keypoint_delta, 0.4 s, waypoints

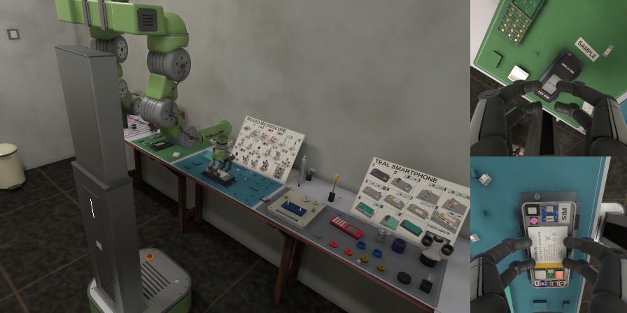R -26 775 1342, 0 100 -1, -64 -1 -77, 43, tips 19 -30 130, 18 29 131, -18 28 131, -18 -29 131. L -426 707 1705, 0 100 0, 100 0 -6, 19, tips 19 17 131, 18 -17 131, -18 -17 131, -18 17 131. Base. Camera 807, 3 45 89, 100 -7 0

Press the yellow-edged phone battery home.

R499513499498500497504500504t500502500i500500500m500500500r500500500 L500500500495500500504500499t500499501i500501500m500500500r500500500 B500500500
